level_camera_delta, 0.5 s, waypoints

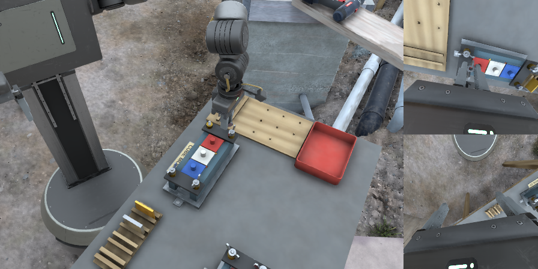R -452 579 513, 0 100 0, 85 0 53, 110. L 78 734 667, -1 100 0, -50 -1 -86, 17. Base. Camera 1716, 1 76 64, 100 -1 0

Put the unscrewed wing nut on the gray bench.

R500500500 L587556417500501499483 B500500500
